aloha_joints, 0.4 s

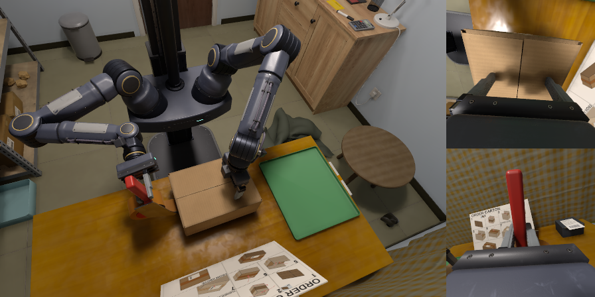R joints 65 75 79 134 -5 -67 99, 537 -213 257, 100 3 0, 3 -99 -17, 22. L joints -3 47 21 84 -35 61 130, 525 67 137, 0 -8 -100, 100 3 0, 109. Torso joints 476. Base. Camera 822 -126 918, -47 23 -85, 34 94 7
[-0.055, 0.826, 0.366, 1.464, -0.606, 1.061, 2.269, 0.99, 1.130, 1.318, 1.371, 2.342, -0.086, -1.173, 1.733, 0.20, 0.476, 0.000, 0.000, 0.000]

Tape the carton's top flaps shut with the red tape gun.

[-0.050, 0.833, 0.361, 1.476, -0.613, 1.042, 2.269, 1.00, 1.090, 1.284, 1.402, 2.347, -0.021, -1.203, 1.718, 0.00, 0.476, 0.000, 0.000, 0.000]
